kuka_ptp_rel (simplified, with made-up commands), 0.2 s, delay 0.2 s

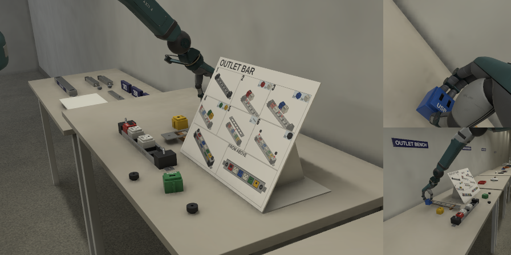R joints -9 78 59 6 -4, 773 131 938, 1 -4 -100, 98 21 0, 33, tips 15 22 124, 24 70 125, 6 70 125. Torso joints 860. Base. Camera 121 -1211 1343, 38 87 -32, 91 -42 -6

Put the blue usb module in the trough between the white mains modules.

PTP_REL {A1 0.66, A2 -5.17, A3 13.01, A4 -8.03, A5 0.78}
GRIP(18.5)
SET_thumb({thumb_x 0.3, thumb_y -2.2, thumb_z 1.1})
SET_index({index_x 0.7, index_y 1.5, index_z 0.7})
SET_middle({middle_x 0.1, middle_y 1.0, middle_z 0.0})
